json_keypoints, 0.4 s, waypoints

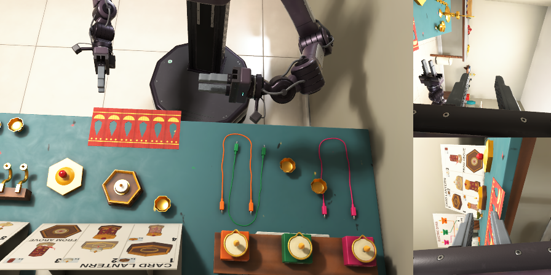R 433 -241 846, 95 29 -7, -2 -18 -98, 26. L 479 119 1103, 16 -99 1, -1 1 100, 40. Camera 1007 241 2035, -37 -7 -92, -24 97 2
{"right": {"points": [318.6, -276.4, 854.3, 433.5, -237.1, 868.2, 432.5, -245.2, 823.1]}, "left": {"points": [459.2, 237.9, 1101.3, 478.4, 119.7, 1132.4, 478.9, 119.2, 1072.7]}}

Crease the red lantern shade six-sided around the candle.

{"right": {"points": [347.5, -265.4, 803.1, 464.5, -238.4, 825.8, 464.4, -238.5, 780.0]}, "left": {"points": [459.6, 238.2, 1101.1, 478.9, 120.0, 1132.0, 479.3, 119.5, 1072.4]}}
